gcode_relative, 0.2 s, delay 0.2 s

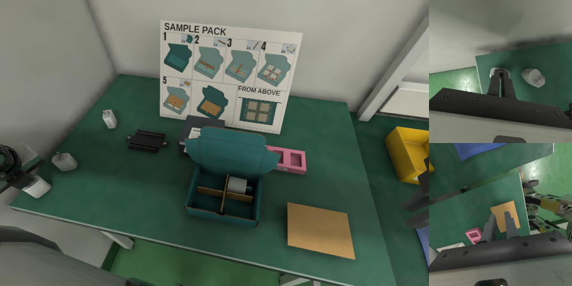R 333 -261 184, 0 0 -100, -100 0 0, 19. L 219 547 64, 12 41 -91, 96 -28 0, 6. Base. Head 17 52. Camera 112 22 536, 59 18 -78, 30 -96 0

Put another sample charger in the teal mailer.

T2 G91 G1 X5.6 Y-24.8 Z12.4 A-3.6 B-0.1 C1.3 S6.2
